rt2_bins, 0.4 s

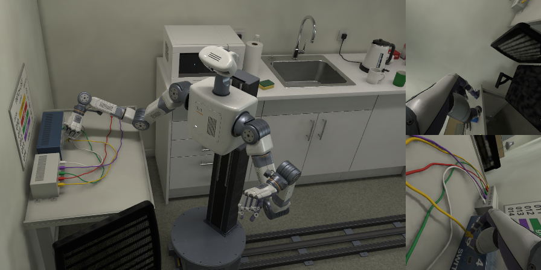R 468 -635 61, 42 -28 -86, 57 82 1, 2, tips 18 35 124, 18 58 125, 6 45 63, -10 43 56, -22 42 51. L 399 451 277, 58 22 -78, -73 56 -39, 15, tips 15 -26 124, 15 -69 125, 6 -44 74, -10 -41 66, -22 -39 59. Base. Camera 1280 930 1303, -63 -52 -57, -68 73 8

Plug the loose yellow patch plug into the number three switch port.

0 131 125 129 126 126 136 255 128 128 128 128 128 128 128 128 128 128 128 128 128 128 128 128 128 128 128 128 128 214 128 128 128 128 128 128 128 128 128 128 128 128 128 128 128 128 128 128
